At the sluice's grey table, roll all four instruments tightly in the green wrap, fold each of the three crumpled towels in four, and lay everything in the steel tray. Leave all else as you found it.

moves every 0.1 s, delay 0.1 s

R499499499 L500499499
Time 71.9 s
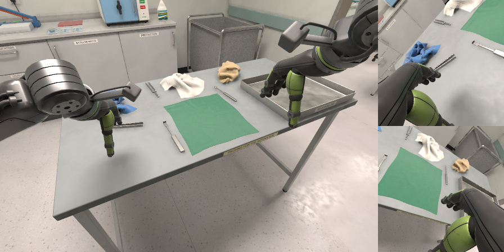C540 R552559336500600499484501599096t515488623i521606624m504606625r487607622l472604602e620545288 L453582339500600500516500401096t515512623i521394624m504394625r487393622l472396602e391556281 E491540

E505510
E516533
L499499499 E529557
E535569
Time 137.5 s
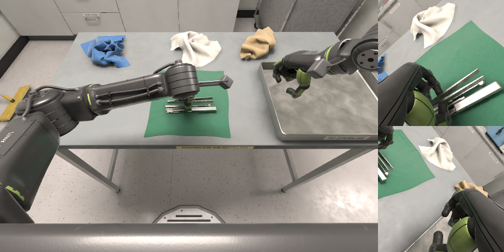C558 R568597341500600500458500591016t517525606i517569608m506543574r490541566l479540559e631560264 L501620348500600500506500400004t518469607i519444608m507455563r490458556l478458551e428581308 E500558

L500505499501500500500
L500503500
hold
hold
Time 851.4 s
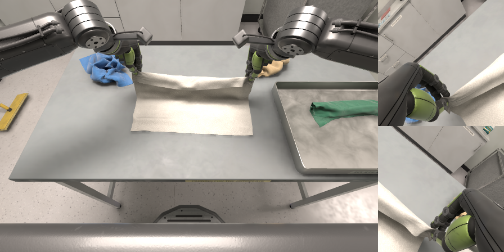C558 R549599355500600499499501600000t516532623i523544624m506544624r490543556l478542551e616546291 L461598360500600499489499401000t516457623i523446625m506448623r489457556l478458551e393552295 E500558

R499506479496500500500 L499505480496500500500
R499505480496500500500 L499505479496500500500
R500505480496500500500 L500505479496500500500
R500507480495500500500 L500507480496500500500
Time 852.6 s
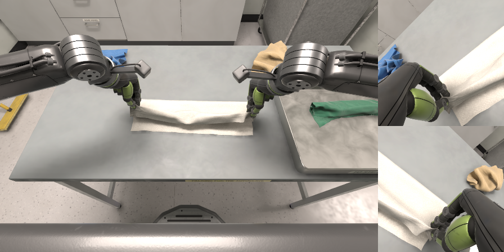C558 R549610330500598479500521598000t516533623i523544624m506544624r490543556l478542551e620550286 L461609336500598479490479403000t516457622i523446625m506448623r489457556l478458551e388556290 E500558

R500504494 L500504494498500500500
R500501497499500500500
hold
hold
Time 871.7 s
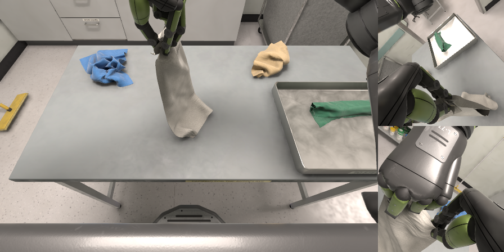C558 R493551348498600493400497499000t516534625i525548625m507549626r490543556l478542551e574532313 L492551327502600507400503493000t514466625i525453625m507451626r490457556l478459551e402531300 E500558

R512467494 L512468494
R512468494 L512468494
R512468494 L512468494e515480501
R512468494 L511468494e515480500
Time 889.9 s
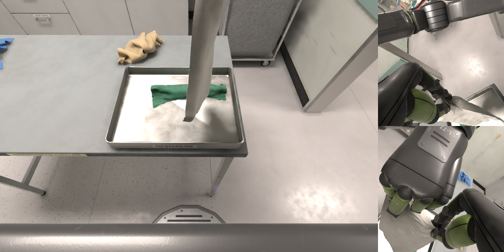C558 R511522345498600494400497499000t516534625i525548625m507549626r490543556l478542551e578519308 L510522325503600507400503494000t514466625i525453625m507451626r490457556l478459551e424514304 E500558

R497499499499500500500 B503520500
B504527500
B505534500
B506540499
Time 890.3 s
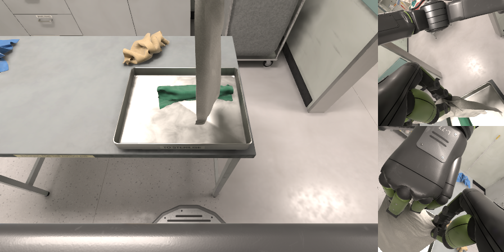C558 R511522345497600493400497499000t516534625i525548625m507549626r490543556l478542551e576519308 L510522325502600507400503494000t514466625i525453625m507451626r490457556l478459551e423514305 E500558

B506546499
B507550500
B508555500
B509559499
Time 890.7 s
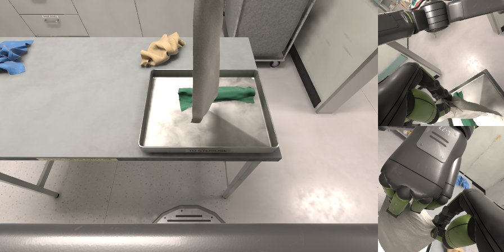C558 R511522345497600493400497499000t516534625i525548625m507549626r490543556l478542551e577519308 L510522325503600507400503494000t514466625i525453625m507451626r490457556l478459551e423514305 E500558

B509562499
B509563500
B509565500
B509566499
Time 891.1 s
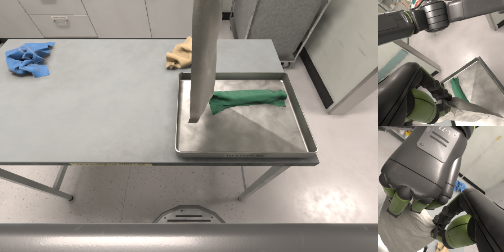C558 R511522345497600493400497499000t516534625i525548625m507549626r490543556l478542551e577519308 L510522325503600507400503494000t514466625i525453625m507451626r490457556l478459551e424514304 E500558

B509566499
B510566499
B509564500
B509562500
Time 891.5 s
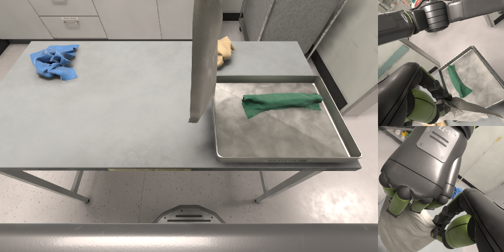C558 R511522345497600493400497499000t516534625i525548625m507549626r490543556l478542551e578519308 L510522325503600507400503494000t514466625i525453625m507451626r490457556l478459551e424514305 E500558

B508558500
B508554499
B507550499
B507545499
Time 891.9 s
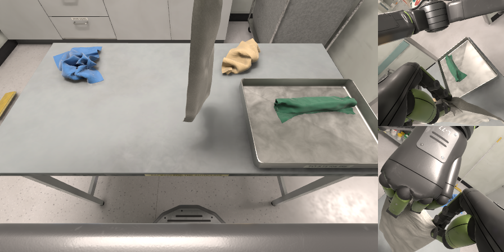C558 R511522345498600493400498499000t516534625i525548625m507549626r490543556l478542551e578519308 L511522325503600507400503494000t514466625i525453625m507451626r490457556l478459551e425514304 E500558

B506539500
B505533500
B503527500
B502520500
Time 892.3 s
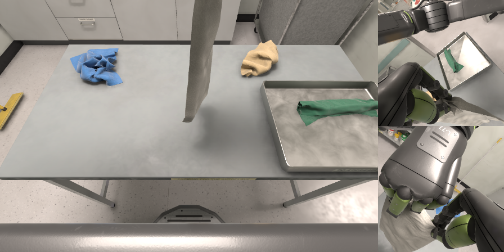C558 R511522345498600493400498499000t516534625i525548625m507549626r490543556l478542551e579519307 L511522325503600507400503494000t514466625i525453625m507451626r490457556l478459551e425514304 E500558

B502513500
R502499498
hold
hold
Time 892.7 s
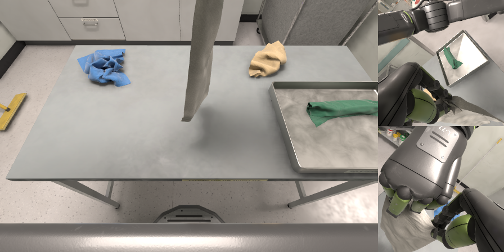C558 R512522345498600493400498499000t516534625i525548625m507549626r490543556l478542551e579519308 L511522324503600507400503494000t514466625i525453625m507451626r490457556l478459551e425514305 E500558

hold
hold
hold
hold
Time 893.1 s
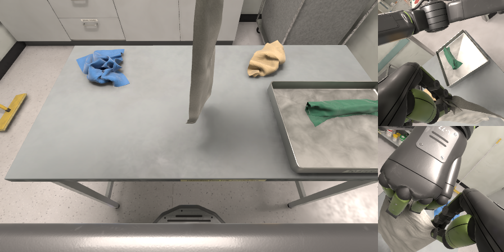C558 R511522345497600493400497499000t516534625i525548625m507549626r490543556l478542551e577519308 L510522325503600507400503494000t514466625i525453625m507451626r490457556l478459551e424514304 E500558

hold
hold
hold
R503500499 L503500499
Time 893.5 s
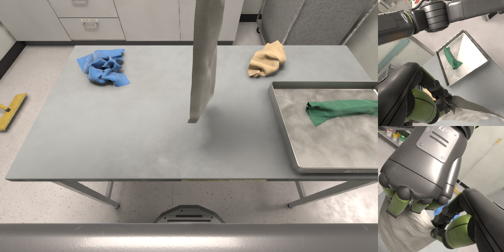C558 R511522345497600493400497499000t516534625i525548625m507549626r490543556l478542551e578519308 L510522325503600507400503494000t514466625i525453625m507451626r490457556l478459551e424514304 E500558

R506500500 L506500500
R513501502 L512502502
R518503503 L518503503
R523504504 L524504503
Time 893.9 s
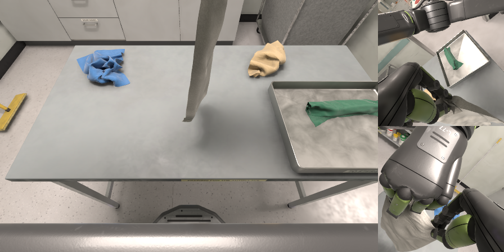C558 R514523346498600493400497499000t516534625i525548625m507549626r490543556l478542551e579519308 L513523325503600507400503494000t514466625i525453625m507451626r490457556l478459551e427514305 E500558

R526504504 L527504504
R527504504 L527504504
R527505504 L526505504
R526505505 L526505504e523498502
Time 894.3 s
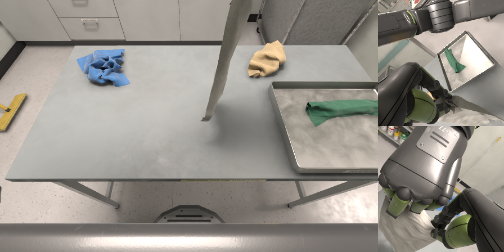C558 R523525347497600493400497499000t516534625i525548625m507549626r490543556l478542551e585522307 L523525327502600507400503494000t514466625i525453625m507451626r490457556l478459551e436513307 E500558

R526504505 L526504505
R526504504 L526504504500499500500
R526505504e511502495 L526505504
R525506504 L525506504
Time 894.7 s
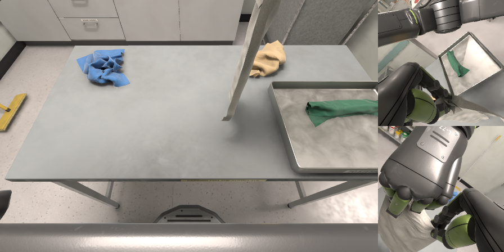C558 R537527350497600493400497499000t516534625i525548625m507549626r490543556l478542551e590524305 L536528330502600507400503493000t514466625i525453625m507451626r490457556l478459551e447513308 E500558

R524507504 L524507504e521498497
R522510503 L522510502e518495496
R520513501 L520513501e515497496
R518517500501499499500 L518517500e514503499
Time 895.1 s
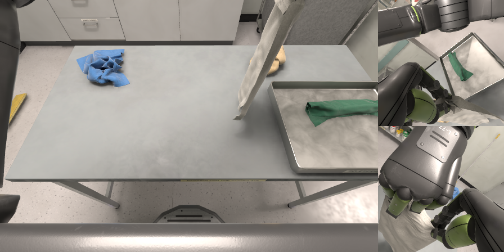C558 R548532353497600492400497499000t516534625i525548625m507549626r490543556l478542551e595526303 L547531332502600507400502493000t514466625i525453625m507451626r490457556l478459551e456512307 E500558

R515519499 L515518499
R510519499500500500500 L509518499
R503517499 L503518499
R492516499 L493516499
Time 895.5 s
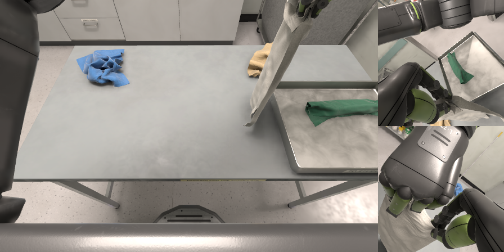C558 R555540353497600493400497498000t516534625i525548625m507549626r490543556l478542551e600532301 L554540333502600507400502493000t514466625i525453625m507451626r490457556l478459551e460514307 E500558

R484514499 L484514499
R477511499 L477511499
R474509499 L473510498e473504504
R473508499 L473509498e473503502
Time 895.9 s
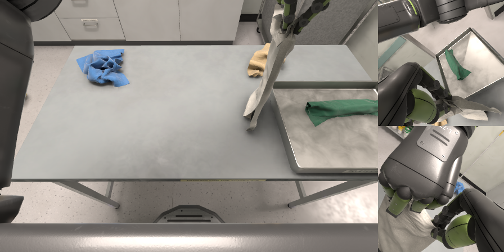C558 R549546353497600493400497498000t516534625i525548625m507549626r490543556l478542551e601536302 L549546333502600507400503493000t514466625i525453625m507451626r490457556l478459551e453517310 E500558

R473508499 L473508498
R474509499e493504504 L474510499
R475511499e493503505 L475511499
R475514499e493505505 L475514499
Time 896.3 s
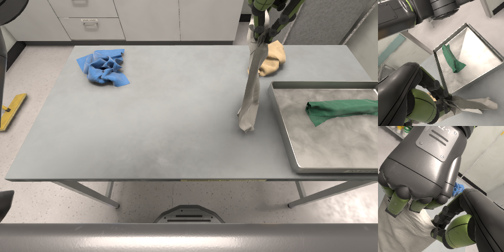C558 R538551353497600493400497498000t516534625i525548625m507549626r490543556l478542551e598538304 L538551333503600507400503493000t514466625i525453625m507451626r490457556l478459551e441519311 E500558

R476516499 L476515499
R477516499 L476516499
R477515499 L477516498
R476516499 L477516499
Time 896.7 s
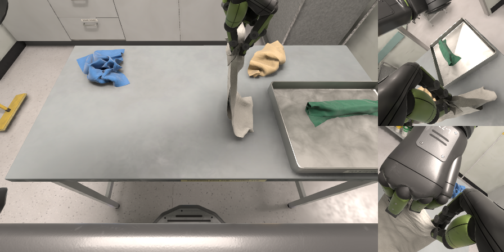C558 R528558353497600493400497498000t516534625i525548625m507549626r490543556l478542551e595541306 L527558333502600507400503493000t514466625i525453625m507451626r490457556l478459551e431524311 E500558

R477516499 L476516499
R477517499 L477516499
R478517499 L478517499e479510495
R479517499 L478518499e480509494
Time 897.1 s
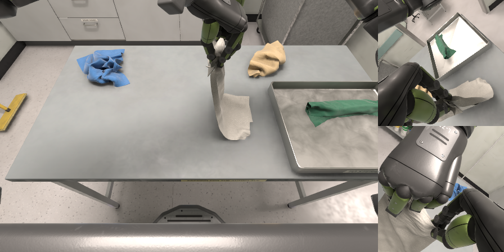C558 R518566353497600493400497498000t516534625i525548625m507549626r490543556l478542551e591545309 L518566333502600507400503493000t514466625i525453625m507451626r490457556l478459551e421529309 E500558

R479518499 L479518499
R479518499 L480518499
R480519499 L480518499
R480519499 L479519499
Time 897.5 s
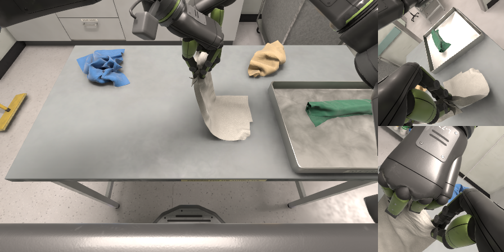C558 R509574353497600493400497498000t516534625i525548625m507549626r490543556l478542551e587549311 L509574333502600507400503493000t514466625i525453625m507451626r490457556l478459551e413533307 E500558

R480519499e487506505 L480519499
R480519499 L480519498
R481519500 L480519499
R481519499 L480520499
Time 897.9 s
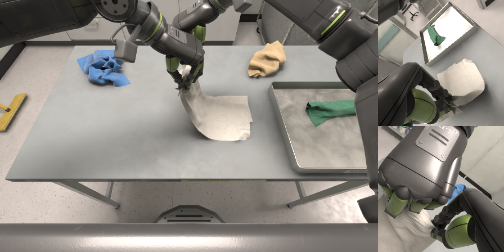C558 R500583353497600493400497498000t516534625i525548625m507549626r490543556l478542551e582552313 L500583333502600507400503493000t514466625i525453625m507451626r490457556l478459551e405539303 E500558

R481518499 L481519499
R480519499 L481519499
R480519499 L480519499e486509489
R481519499 L480519499e487508489
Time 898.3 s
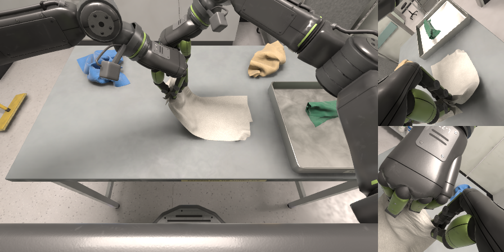C558 R492592353497600493400497498000t516534625i525548625m507549626r490543556l478542551e576557314 L491592333502600507400503493000t514466625i525453625m507451626r490457556l478459551e398545299 E500558

R482520499 L481519499e487511489
R482519500 L482519499e488510489
R481519500 L482519499
R482520499 L481520499
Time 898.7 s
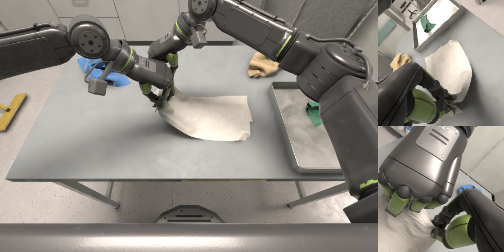C558 R483600353497600493400497498000t516534625i525548625m507549626r490543556l478542551e569561315 L482601333503600507400503493000t514466625i525453625m507451626r490457556l478459551e392549294 E500558

R482519499 L481520499
R482519499 L482519499
R482519499e480505500 L482519499
R482519499 L481519499
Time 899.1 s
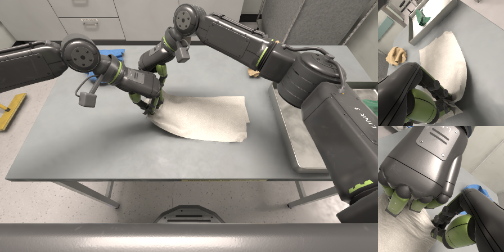C558 R475609353497600493400497498000t516534625i525548625m507549626r490543556l478542551e561565315 L474609333502600507400503493000t514466625i525453625m507451626r490457556l478459551e388553289 E500558

R482518499500501500500 L482519499
R484517499 L484516499
R487514499 L487514499
R491509499e486498500 L491509499
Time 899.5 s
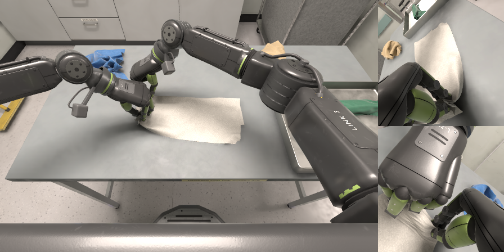C558 R467618353497600493400497499000t516534625i525548625m507549626r490543556l478542551e552568314 L466618333502600507400503493000t514466625i525453625m507451626r490457556l478459551e384557284 E500558

R495505499 L495505499
R499501500501500500500 L498502499
hold
hold
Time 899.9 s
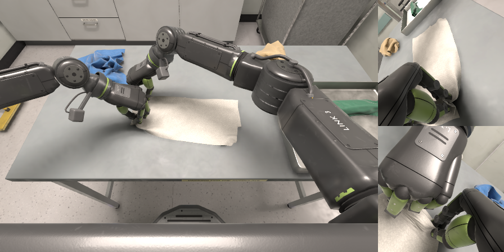C558 R464621353497600493400497499000t516534625i525548625m507549626r490543556l478542551e549568314 L463621333502600507400503493000t514466625i525453625m507451626r490457556l478459551e383558282 E500558

hold
hold
hold
R501499499 L503499499
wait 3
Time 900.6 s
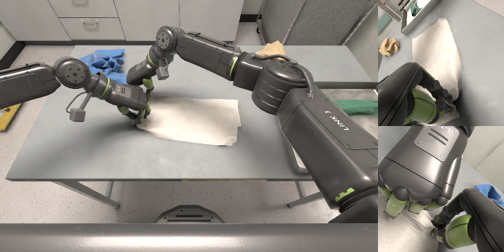C558 R464621353497600493400497499000t515534625i525548625m507549626r490543556l478542551e549567314 L463621333502600507400503493000t514466625i525453625m507451626r490457556l478459551e384558283 E500558

R500501499 L500500499
R500504499 L500503499
R500505499 L500504499
R500504499 L500503499
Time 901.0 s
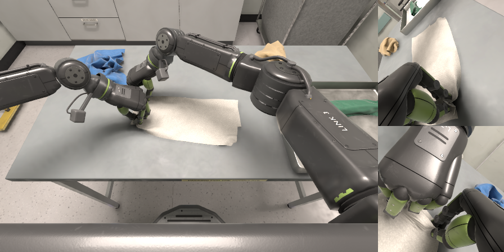C558 R463623353497600493400497499000t516534625i525548625m507549626r490543556l478542551e548568314 L463622333502600507400503493000t513466625i525453624m507451626r490457556l478459551e384559283 E500558

R500502499 L500502499
hold
hold
Lt505468487i494512495
Rt502521492i498497498m499497496r500499502l500499501 Lt504479492i497503498m499504496r500501502l500501501
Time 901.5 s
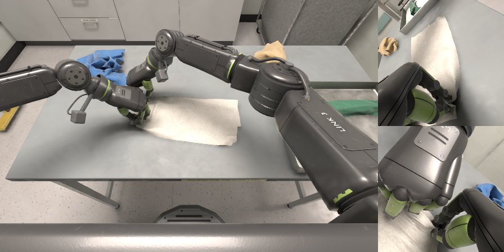C558 R463623353497600493400497499000t515534625i525548625m507548626r490543556l478542551e547569314 L463623333502600507400503493000t513466625i525454624m507451626r490457556l478459551e383559283 E500558

Rt500498498i501514502m500516500r501497504l501499503 Lt502502499i500485502m500484500r500502506l501502506
Rt500482499i500530501m500524500r500497510l501497506 Lt502518499i501475501m500475500l501502505
Rt499477500i501529500m499528500l501498507 Lt502523500i499471500m499472500
Ri498521498 Lt501523500i499473498r500500502l500500502
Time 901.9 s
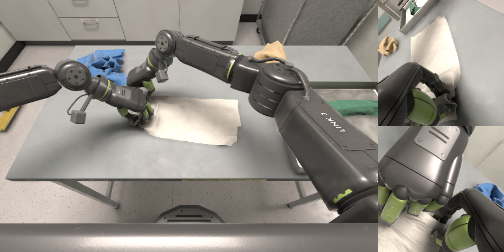C558 R463624353497600493400497499024t516527624i525566627m507566625r490540562l479539555e547569314 L463623333502600507400503493023t515473624i524437626m507433625r490459561l479461556e384559283 E500558

Rt500489500i498512498 Lt501516499i498480497m499492500r500500502l500500502
Rt500494499i499503499m500502500l500500501 Lt501511499i499492499r500500502
Rt500496499 Li500502501r500500502l500500502
Ri500498501 Lt500500501i501503502m500501500r500501503
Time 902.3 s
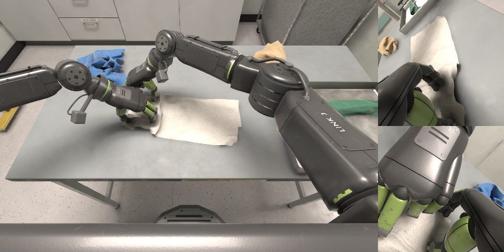C558 R463624353497600493400497499053t515513624i523582625m506580625r490540566l479539559e547569314 L463623333502600507400503493059t515491623i523414623m506420625r490459563l478461557e384559283 E500558

Rt500499500 Lt500484500i500508501m500506499r500500501l501500500
Rt500505500i500498500m500499500 Lt501473498i500511500m500511498r500500497l501499497
Rt501510500i500497500m500497500r500501498l501501498 L501499499501500499500t502468495i499513499m500512497r500500497
Rt501514499i500495499m500495499r500500497 Lt501479496i500511499m500510498r500500497
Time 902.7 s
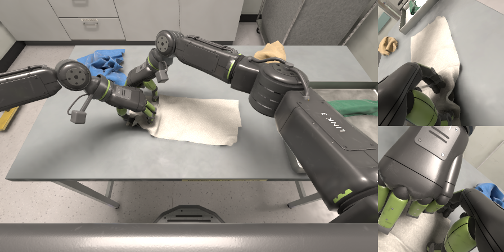C558 R463624353497600493400497499051t515513624i524579625m506579625r490540566l478539559e547569314 L463623333502600507400503493033t516475623i523425625m506428624r490459563l479460557e384559283 E500558

Ri500496500l501501497 L501499499t500493499i500507499m500507499r500500497l500500498
Rt500505500i500497500m500497500r500500497 Lt499503502m500504501l500500498
Rt499500501r500500497l500500498 Lt499506502r500500497l500500498
Ri500498500m500498501l500500498 Lt499506502r500499497l500499498
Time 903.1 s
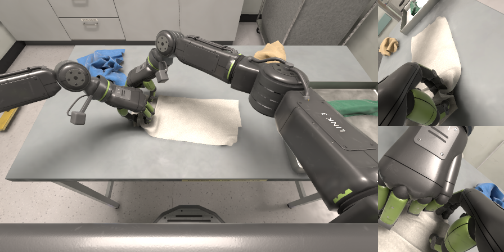C558 R463624353497600493400497499035t516524623i523574625m506574624r490540562l479540556e547569314 L463623333503600507400503493013t516463621i523434624m506437623r490460560l479460554e383559282 E500558

Rr500501498 Li500500501m500500501
Rr500501499 Lt500504501r499499500
Ri500499500m500499500r500501501l500500501 Lt500503501m500499501r499500502l500501501
Rt500499500r500500502l500500502 Lt500503501i501500500r500500503l500501503
Rr500500502 Lr500500503
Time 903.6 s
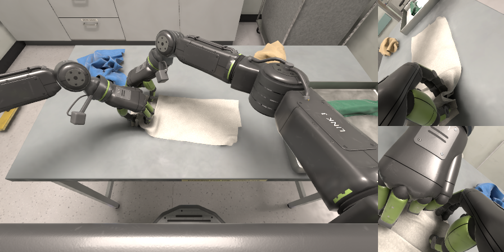C558 R463624353497600493400497499034t515523624i523573625m506573625r490541561l479540555e547569314 L463623333503600507400504493019t515469623i523434625m506437624r490459559l478459553e383559282 E500558

Rr500500502l501500502 Lt500502501r500500503l501501503
hold
Lr500501502l501500502
Rr500500501
Rl500499501 Ll500500501
Lr500500501
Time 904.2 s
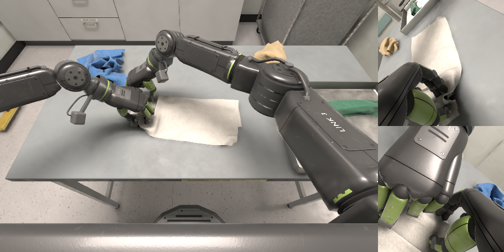C558 R463624353497600493400497499034t515523624i523572625m506572625r490541564l479540558e547569314 L463623333503600507400503493020t515470624i524434625m506436625r490460564l479460557e383559282 E500558

R501497499 L501498499
R501494499 L501495499l500500501
R501490499 L501491499
R501487498t500491500i500507500m500507500r500500502l500500501 L501487499t500506500i500496500m500493500r500500502l500500502
R501482498 L501481499t500515500i500487500m500485500e499491500
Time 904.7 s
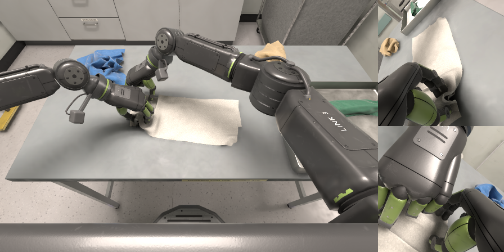C558 R463622353497600493400497499035t515523624i523572625m506572625r490541564l479539558e548568314 L463622333503600507400503493021t515471624i524434625m506436625r490460564l478461558e383559282 E500558

R501479498l500500501 L501479499e499490500
R501485499r500499500 L501486499t500509500e500493501
Le500499500
hold
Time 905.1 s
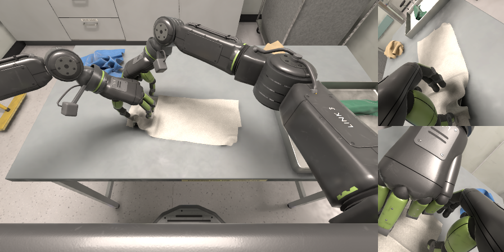C558 R463615353497600493400497499050t515514624i523579625m506579625r490541566l478539559e549564315 L463615333503600508400503493048t515485624i524421625m506422625r490460566l478461560e383555282 E500558

hold
hold
hold
R502498499
R503498499
